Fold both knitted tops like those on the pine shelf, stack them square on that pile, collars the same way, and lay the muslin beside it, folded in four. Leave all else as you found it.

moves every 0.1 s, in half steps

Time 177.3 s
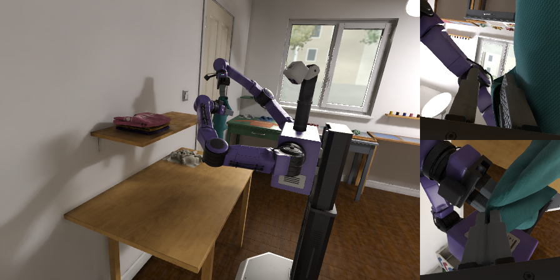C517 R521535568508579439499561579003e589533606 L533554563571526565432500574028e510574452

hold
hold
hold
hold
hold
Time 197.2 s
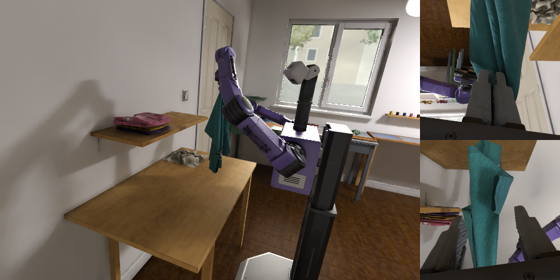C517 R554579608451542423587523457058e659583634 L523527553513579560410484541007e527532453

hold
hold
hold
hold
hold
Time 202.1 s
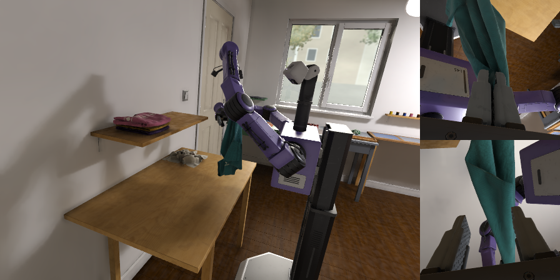C517 R530577591511526404599500511051e608561634 L536529540530593522505475597007e529531463

hold
hold
hold
hold
hold
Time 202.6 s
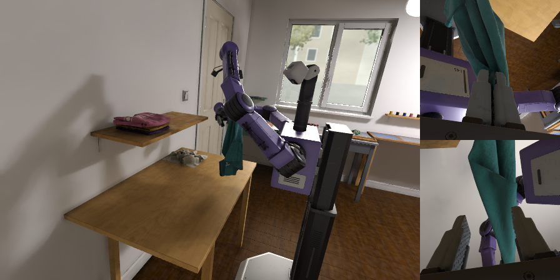C517 R530577591511526404599500511051e608561634 L536529540530593522505475597007e529531463

hold
hold
hold
hold
hold
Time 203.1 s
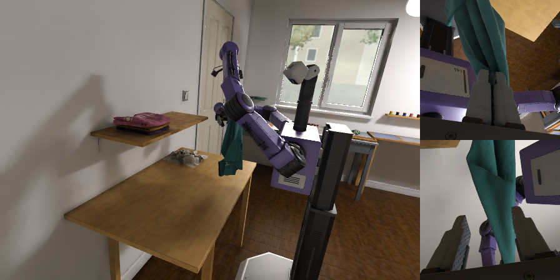C517 R530577591511526404599500511051e608561634 L536529540530593522505475597007e529531463

hold
hold
hold
hold
hold
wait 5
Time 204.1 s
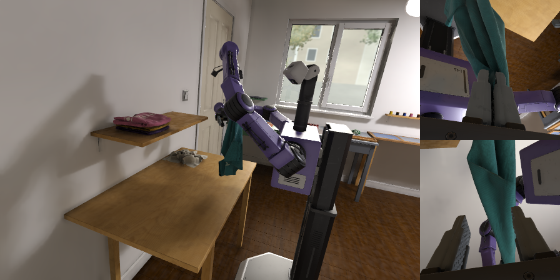C517 R530577591511526404599500511051e608561634 L536529540530593522505475597007e529531463

R505500493498512501504 L494500501500492500500
R510500484496524502510 L487500504500486500500
R516498479496534502500 L481498507500482500500
R518496478496536500506 L482498509500482500500
R516496479496536500500 L480498510500482500500
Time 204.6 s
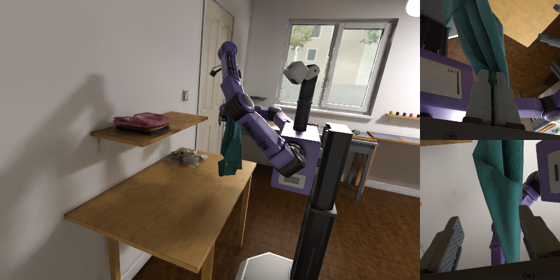C517 R532577588493524403600501493067e620563637 L534529541528593525495475597007e529531463

R513498478494536501506 L478500509501482502500
R513498476495536503500 L477500507501482502500
R515498477496536502506 L479500506500482500500
R515498477496536500500 L479500508500482500500
R516496479496536500506 L482498509502482499500
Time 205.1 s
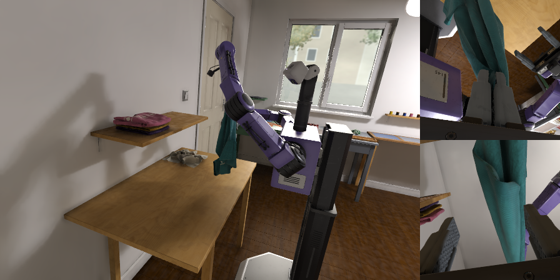C517 R535576582466520408594501465079e638570639 L529529543524593529481475595007e530530463

R515498477494536501500 L479500508502482499500
R514496479496532502500 L479500508500482500500
R510498484496522502500
L495498503501494502500
hold
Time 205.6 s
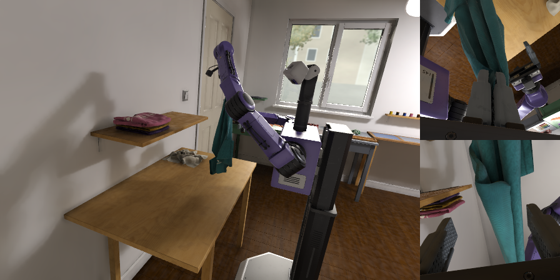C517 R538576578447517417584500446085e649577637 L525529545520593531471475592007e530530463

hold
hold
hold
hold
hold
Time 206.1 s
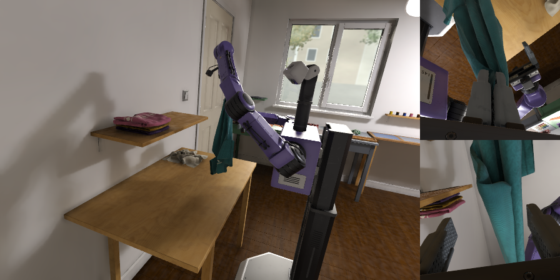C517 R538576579447517417584500446085e649577637 L525529545520593532471475592007e530530463

hold
hold
hold
hold
hold
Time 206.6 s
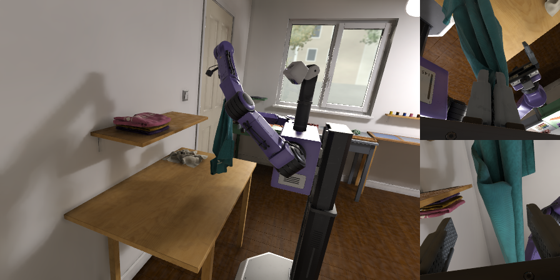C517 R538576579447517417584500446085e649577637 L525529545520593532471475592007e530530463

hold
hold
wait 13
R500504487500510500497
R499510471498520501500
R499514462499526503500
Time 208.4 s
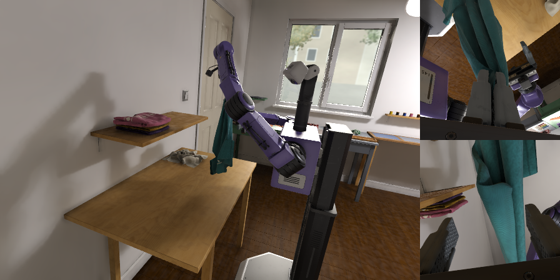C517 R538577576443517420581500442082e651578637 L525529545520593532471475592007e530530463

R499512462497528504500
R496510466497528504500
R495510467496526502500
R492508470498518501497
R490506471
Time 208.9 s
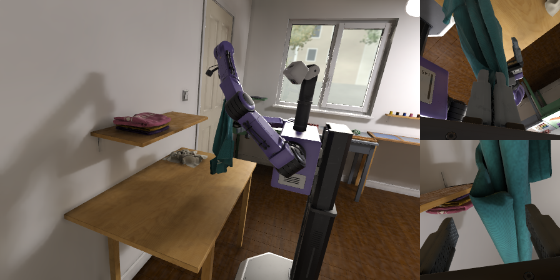C517 R537579568427514433568500427079e654580636 L525529545520593532471475592007e530530463

R487504473
R483506475
R482506478
R480506479
R477504480
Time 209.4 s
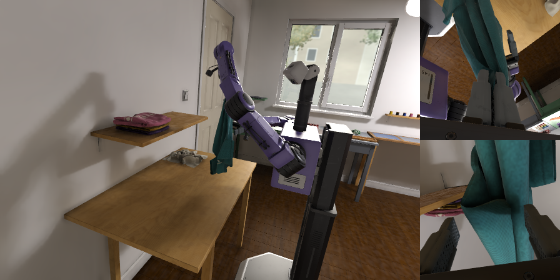C517 R533581563427514433567500426079e648576638 L525529545520593532471475592007e530530463

R476502483
R473502487
R474502488
R480500492
hold
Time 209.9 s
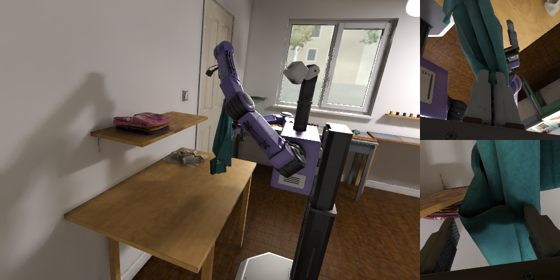C517 R527581560427514433567500426079e640571639 L525529545520593532471475592007e530530463

hold
hold
hold
hold
hold
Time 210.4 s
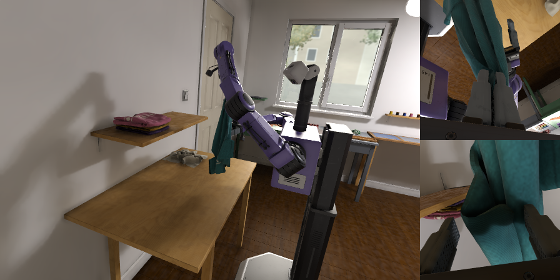C517 R527581560427514433567500426079e639571639 L525529545520593532471475592007e530530463

hold
hold
hold
hold
hold
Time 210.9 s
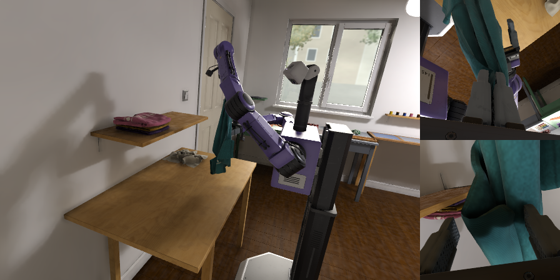C517 R527581560427514433567500426079e639571639 L525529545520593532471475592007e530530463

hold
hold
hold
hold
hold
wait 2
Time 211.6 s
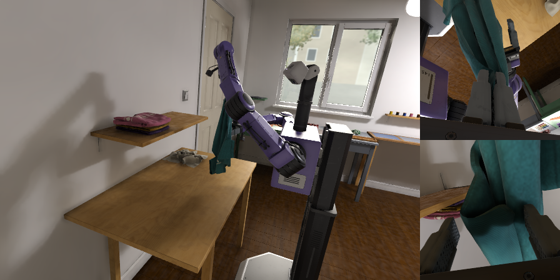C517 R527581560427514433567500426079e639571639 L525529545520593532471475592007e530530463

hold
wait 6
R495502494
R490502489
R489502487
R489502492500500500491
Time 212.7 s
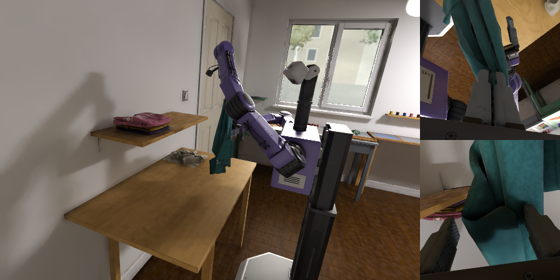C517 R525581558427514433567500426079e637570639 L525529545520593532471475592007e530530463

R491502496
R493500499500500500481
R496500502
R496500502500500500471
hold
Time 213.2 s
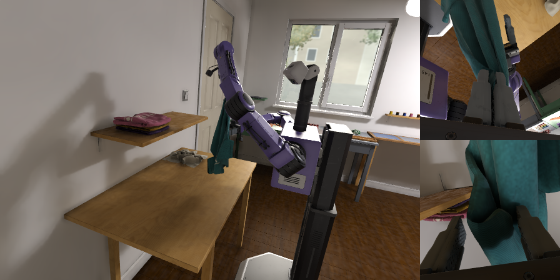C517 R524582558427514433568500426050e635570639 L525529545520593532471475592007e530530463

hold
hold
R500500500
hold
hold
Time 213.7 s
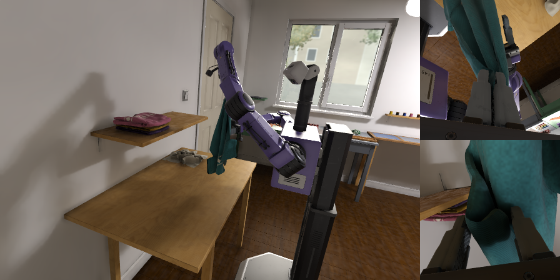C517 R524582558427514433568500426050e635570639 L525529545520593532471475592007e530530463

hold
hold
hold
hold
hold
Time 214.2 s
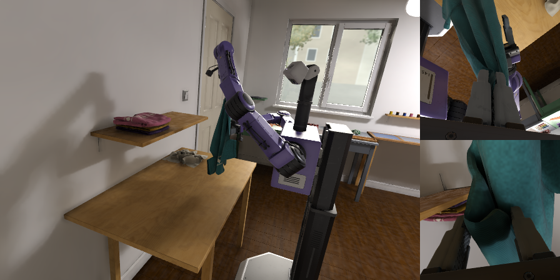C517 R524582558427514433568500426050e635570639 L525529545520593532471475592007e530530463

hold
hold
hold
hold
R498500501500500500492
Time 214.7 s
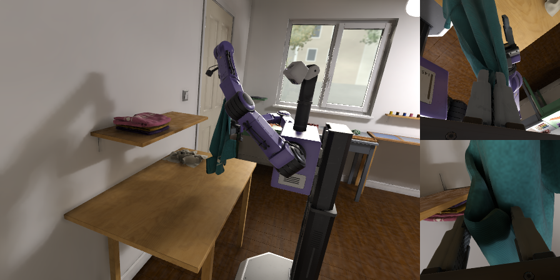C517 R524582558427514433568500426050e635570639 L525529545520593532471475592007e530530463

R498500501500500500485
R496500502
hold
hold
hold
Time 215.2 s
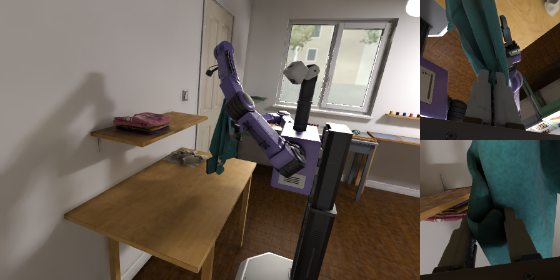C517 R523582558427514433568500426035e634570639 L525529545520593532471475592007e530530463

R500498500500500500492
hold
R499500503
hold
hold
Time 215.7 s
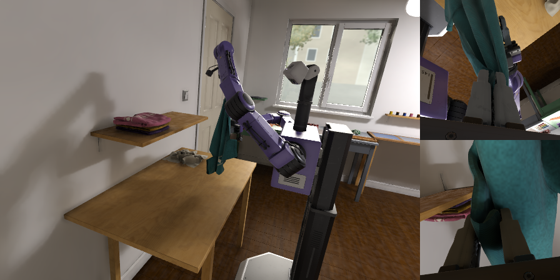C517 R523582559427514433568500426027e635570639 L525529545520593532471475592007e530530463

hold
R500498500501500502493
hold
R500500500500500500497
hold
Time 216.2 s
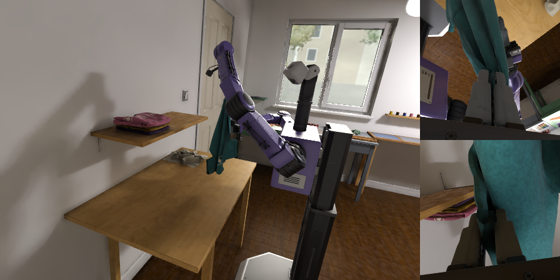C517 R523582559427514433568500426017e635570639 L525529545520593532471475592007e530530463

R500500500500500500495
hold
R500500500500500500494
R500500500500500500494
hold
hold
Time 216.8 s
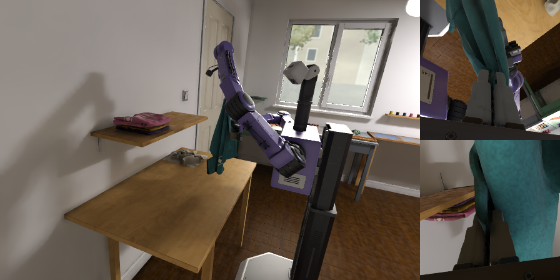C517 R523582559427514433568500426009e635570639 L525529545520593532471475592007e530530463

hold
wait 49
R503480496508496494500 L493500481498490496500e493504481
R507462496519490488500 L485502461497478495500e489506461
R511446495528488484500 L479502444497470495500
R513446494531488482500 L480502438497468495500
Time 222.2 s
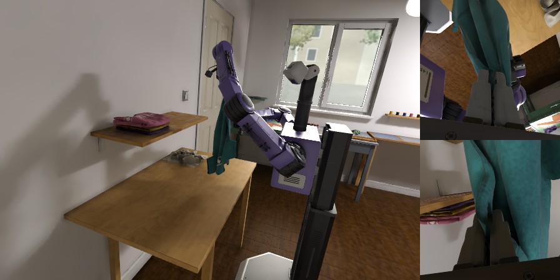C517 R524575558432527431572503430009e634563638 L522529538518593533458477588007e528531457

R513444494531488482500 L481500440497468495500
R513446498530488483500 L482502442497468495500
R513446496530488483500 L479504441497468495500
R513446494530488485500 L480506438497468495500
R515444490532488488500 L481506436500468496500e502512436
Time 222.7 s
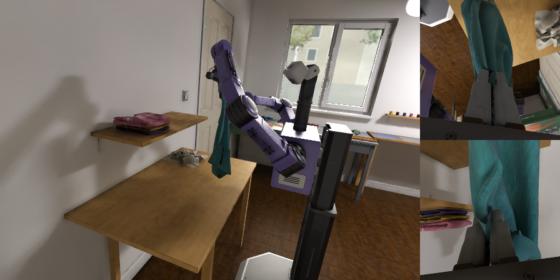C517 R527563557444552435579509439009e631549633 L518530524513593536436480574007e529531443

R514446488532486493500 L480506434502468499500e503518434
R516446487533486495500 L480510434505466502500
R515446486531486496500 L482514433505466502500
R515444481534486496500 L483516430505466502500
R514444479534486496500e475448459 L484518428505466502500
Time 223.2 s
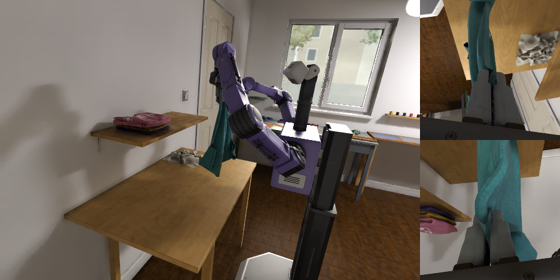C517 R531550554453570446585520452009e627536626 L513533509502591542419477554007e530536426

R515446477534486496500e470454459 L484520428506466504500
R514450479530486496500 L485520429506468504500
R511466486521490498500 L490514453503478501500
R505482493 L496506478
hold
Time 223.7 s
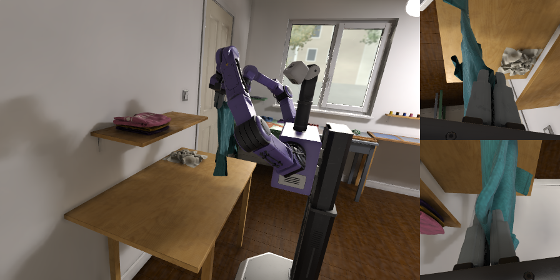C517 R533542550458579456589526463009e622527618 L511537497493589544411474537007e534543413

hold
hold
hold
hold
R500500500 L501500497
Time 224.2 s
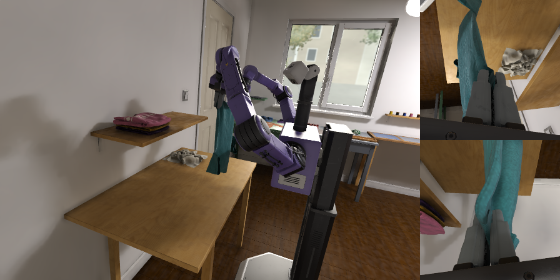C517 R533542550458579456589526463009e622527618 L511537497493590544411474538007e534542413

hold
hold
hold
hold
hold
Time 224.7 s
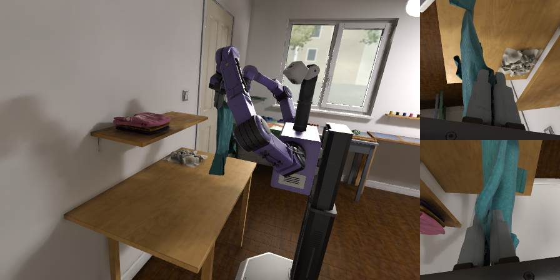C517 R533542551458579455589526463009e622527618 L511537497493590544411474538007e534542413

hold
hold
hold
hold
hold
